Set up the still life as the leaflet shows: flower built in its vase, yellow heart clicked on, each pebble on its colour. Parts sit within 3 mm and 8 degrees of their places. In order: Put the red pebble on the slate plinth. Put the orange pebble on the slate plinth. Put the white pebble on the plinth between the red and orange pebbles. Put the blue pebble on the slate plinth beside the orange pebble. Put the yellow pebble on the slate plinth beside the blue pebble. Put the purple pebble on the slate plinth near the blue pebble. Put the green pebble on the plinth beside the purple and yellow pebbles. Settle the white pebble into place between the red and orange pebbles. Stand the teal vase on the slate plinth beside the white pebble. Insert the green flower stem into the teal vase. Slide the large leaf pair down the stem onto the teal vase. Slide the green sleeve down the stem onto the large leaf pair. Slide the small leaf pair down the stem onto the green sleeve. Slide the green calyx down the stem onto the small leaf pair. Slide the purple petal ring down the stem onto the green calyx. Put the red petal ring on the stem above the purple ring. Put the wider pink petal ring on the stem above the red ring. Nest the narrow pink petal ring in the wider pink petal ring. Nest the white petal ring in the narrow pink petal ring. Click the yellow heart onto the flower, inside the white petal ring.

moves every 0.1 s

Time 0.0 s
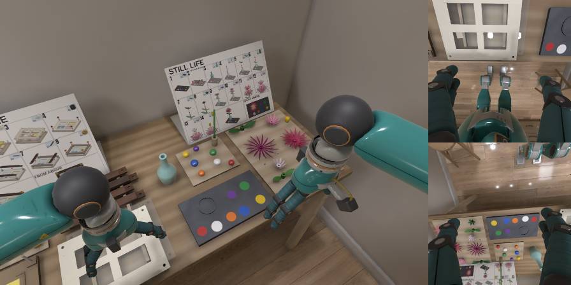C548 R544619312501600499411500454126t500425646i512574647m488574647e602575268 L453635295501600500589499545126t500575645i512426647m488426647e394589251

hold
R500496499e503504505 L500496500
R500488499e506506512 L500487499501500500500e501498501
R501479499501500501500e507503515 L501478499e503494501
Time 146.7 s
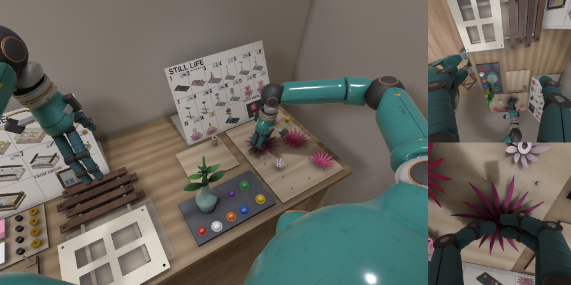C548 R544679407500600501436500423005t500486630i512508631m488509631e615608389 L434600335519598507467500594126t500575645i512426647m488426647e421573263

R499482500
R499470500
R498461499499500500500
R497453497e500477500
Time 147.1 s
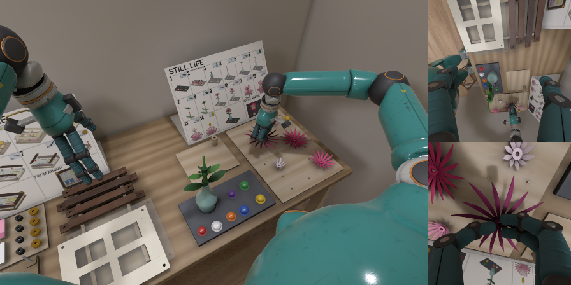C548 R543667406500600500436500423005t500486630i512508631m488509631e615603389 L434600335519598507467500594126t500575645i512426647m488426647e421573263

R495449494e498475500
R492447492500499500500e494477500
R489448490e492477499
R485451486500500501500
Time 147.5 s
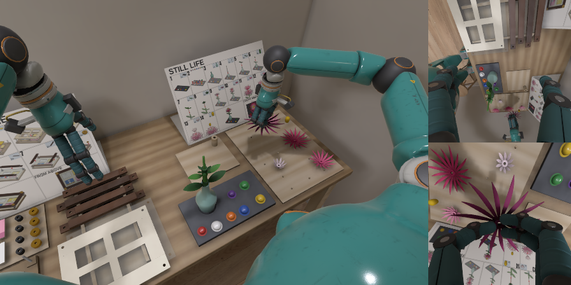C548 R540645403499600500437500423005t500486630i512508631m488509631e613592389 L434600335519598507467500594126t500575645i512426647m488426647e421573263

R481454482
R476462476
R470468470
R467475466499499500500
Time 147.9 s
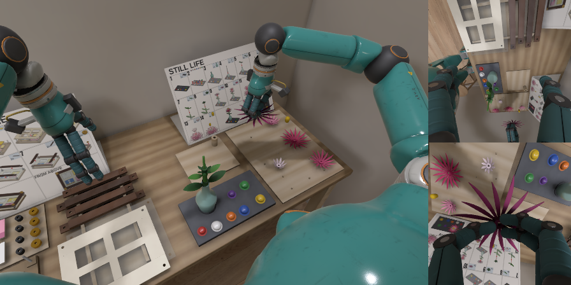C548 R530628393499600500436500423005t500486630i512508631m488509631e603585389 L434600335519598507467500594126t500575645i512426647m488426647e421573263

R465480464
R464482464500500501500e463487495
R463483464e462485492
R464483463500499501500e461487490
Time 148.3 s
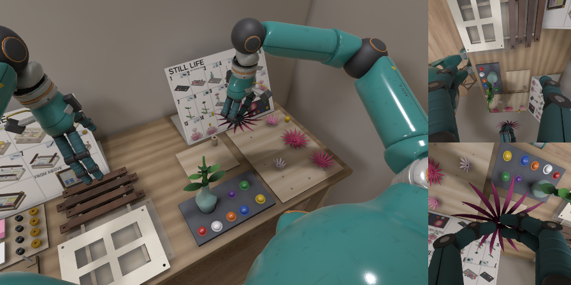C548 R514620378498600500437499422005t500486630i512508631m488509631e587580387 L434601335519598506467500594126t500575645i512426647m488426647e421573263

R465483463e460487487
R468487467e464488486
R471490471
R479496478
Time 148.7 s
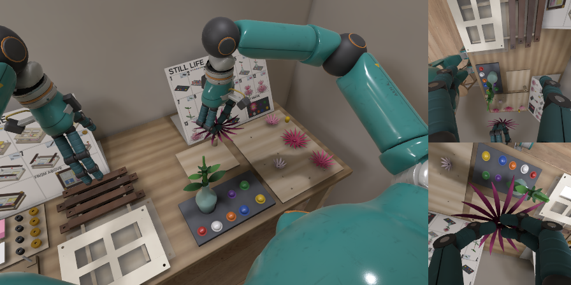C548 R500614364498600500438499422005t500486630i512508631m488509631e571574382 L434600335519598507467500594126t500575645i512426647m488426647e421573263

R486500486
R494502494
hold
R500500500500500501500
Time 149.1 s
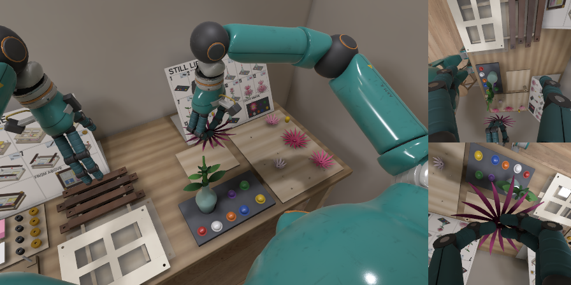C548 R496614360498600500438499422005t500486630i512508631m488509631e567574380 L434600335519598507467500594126t500575645i512426647m488426647e421573263

hold
hold
hold
R499501494
R497502487
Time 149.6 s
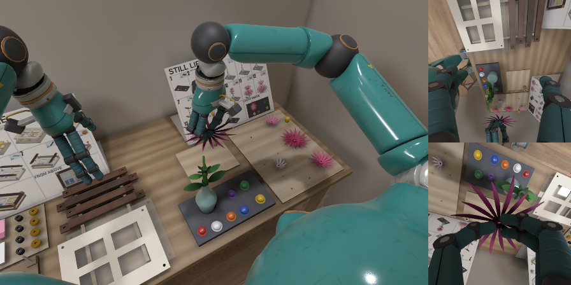C548 R496614359497600500438498422005t500486630i512508631m488509631e567574380 L434600335519598507467500594126t500575645i512426647m488426647e421573263

R496503481
R496503478t500501499m500498498
R496504477
R496504479499500500500
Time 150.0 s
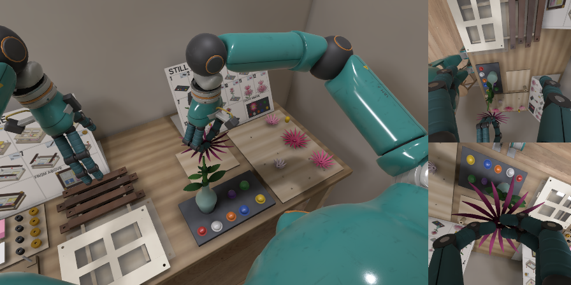C548 R494615350497600501438499422005t500486630i512508630m488508630e563574378 L434600335519598507467500594126t500575645i512426647m488426647e421573263

R496506484
R497508490
R499506495
hold
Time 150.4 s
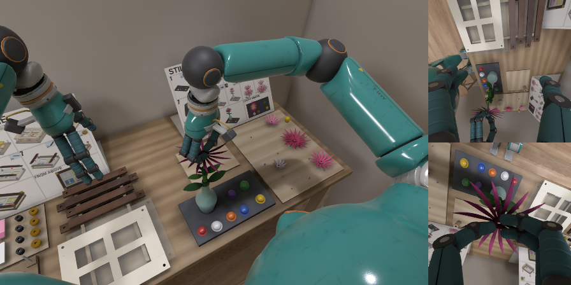C548 R493618345497600500438498422006t500486630i512508630m488508630e560575377 L434600335519598507467500594126t500575645i512426647m488426647e421573263

hold
hold
R500502500
R500504500
R500505500
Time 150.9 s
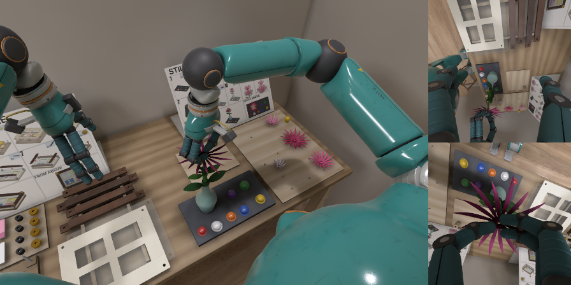C548 R493619345497600500438498422006t500486630i512508630m488508630e560576377 L434600335519598507467500594126t500575645i512426647m488426647e421573263

R500504500
R500503500
hold
hold
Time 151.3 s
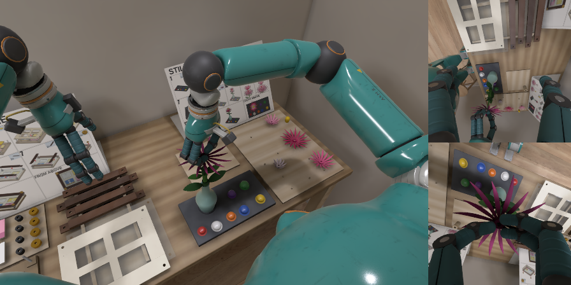C548 R493620345497600500438498422006t500486630i512508630m488508630e560576377 L434600335519598507467500594126t500575645i512426647m488426647e421573263

hold
R500507500
R500515500
R500521500
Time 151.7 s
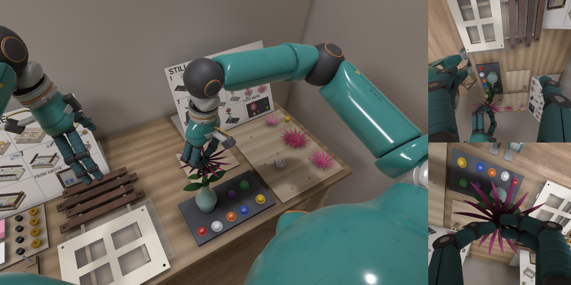C548 R493624345497600500438498422006t500486630i512508630m488508630e560578378 L434600335519598507467500594126t500575645i512426647m488426647e421573263

R500521500e501508503
R500518500
R500511501
R500506500m500499500
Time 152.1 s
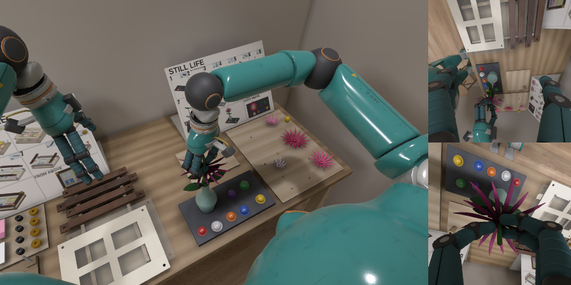C548 R493631345497600500438498422006t500486630i512508630m488508630e560581379 L434600335519598507467500594126t500575645i512426647m488426647e421573263

hold
hold
hold
R500499500t500501500i500499500m500500499
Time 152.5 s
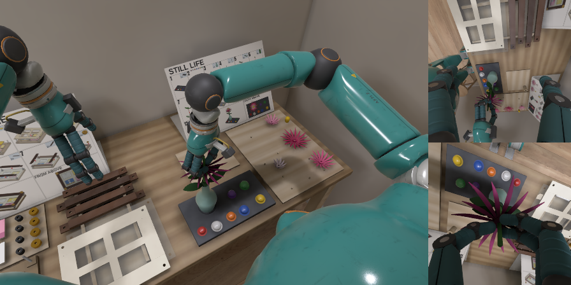C548 R493631345497600500438498422006t500486630i512508630m488508630e560582379 L434600335519598507467500594126t500575645i512426647m488426647e421573263

R500498500t500500501i500499500m500500499
R500498500t500498500i500502500m500502500
Rt500497500i500503500m500503501
Rt500494499i500509500m500508501
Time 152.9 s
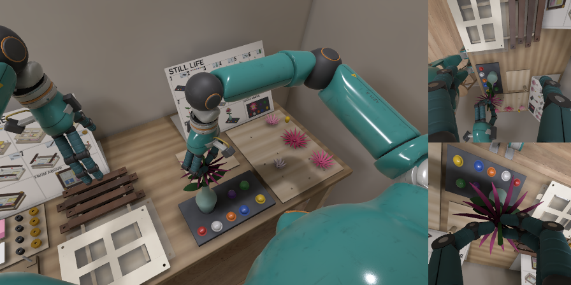C548 R493631345497600500438498422009t500484630i512510630m488510630e560581379 L434600335519598507467500594126t500575645i512426647m488426647e421573263

Rt500496499i500509500m500508500
Rt500498500
hold
Rm500502500
hold
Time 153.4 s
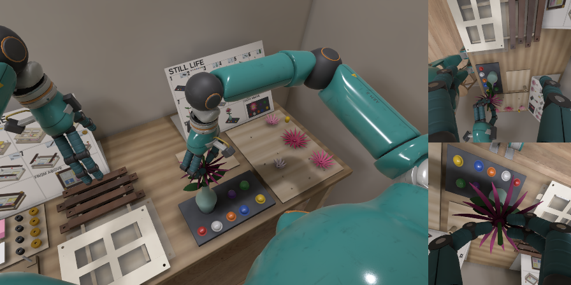C548 R493631345497600500438498422020t500481630i512518630m488518630e560581379 L434600335519598507467500594126t500575645i512426647m488426647e421573263

R500496500
R500488500
R500478500
R500467500
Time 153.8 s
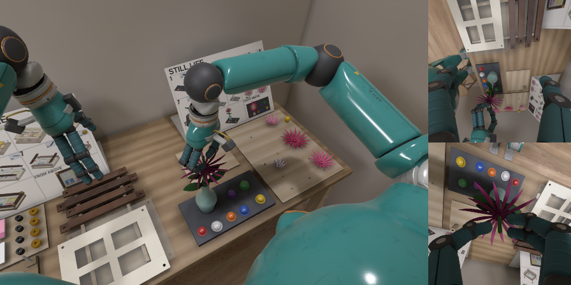C548 R493624345497600500438498422020t500481630i512518630m488518630e560579378 L434600335519598507467500594126t500575645i512426647m488426647e421573263

R504464503
R513469511
R518480516
R517491515e519494507
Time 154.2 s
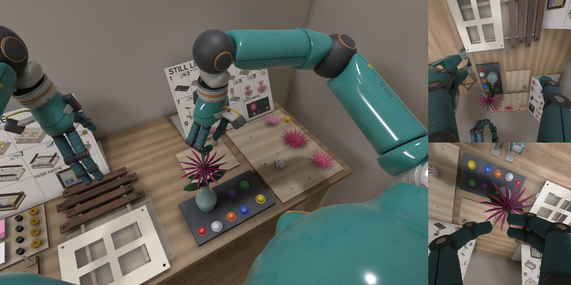C548 R498612350497600500438498422020t500481630i512518630m488518630e565573379 L434600335519598507467500594126t500575645i512426647m488426647e421573263

R512498510
R506500504
R501501501
hold
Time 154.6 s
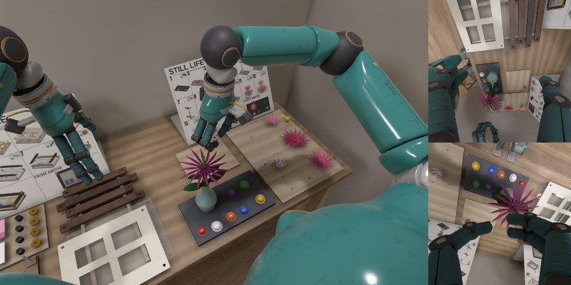C548 R501612352497600500438498422020t500481630i512518630m488518630e569573380 L434600335519598507467500594126t500575645i512426647m488426647e421573263

hold
Rt500499501i500502502m500501502
Rt500488510i500512510m500512510
Rt500469517i500532517m500532517
Rt500452514i500547514m500547514
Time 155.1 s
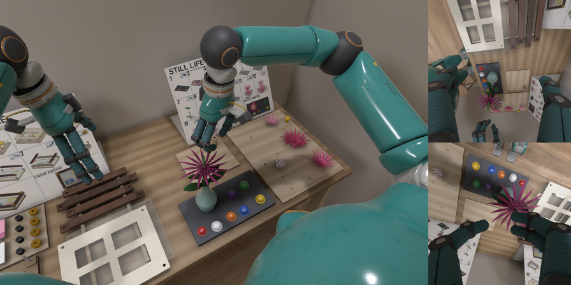C548 R501612352497600500438498422044t500469640i512530641m488530641e569573380 L434600335519598507467500594126t500575645i512426647m488426647e421573263

Rt500457506i500543506m500543506
Rt500472499
Ri500512498m500512498
hold
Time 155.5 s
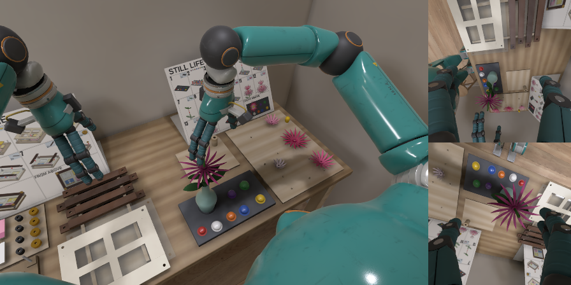C548 R500612352497600500438498422126t500426646i512572647m488572647e569573380 L434600335519598507467500594126t500575645i512426647m488426647e421573263

hold
R503491502t500505500i500495500m500495500
R508484506i500495500
R519490516t500505500m500495500e526488505
